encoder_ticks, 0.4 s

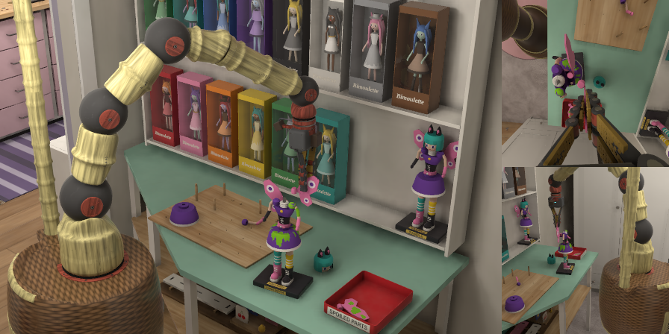R joints 2 16 21 85 -3 56 57, 645 -28 1093, 2 -4 -100, 84 54 0, 2. Torso joints 253. Base. Camera -323 -1653 2064, 40 81 -44, 90 -44 -1
2066,2235,2284,3014,2017,2690,2697,2,253,0,0,2048

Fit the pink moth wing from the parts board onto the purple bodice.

2084,2222,2298,3041,2013,2668,2677,0,253,0,0,2048
